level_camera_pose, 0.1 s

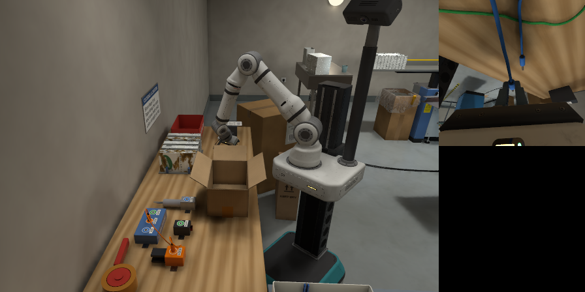R 81 757 1553, 38 79 47, -77 -1 64, 13. Base. Camera 841, 0 43 90, 100 1 0
R520689638538579547423499564013 B500500500

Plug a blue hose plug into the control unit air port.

R520675638536582543424499566000
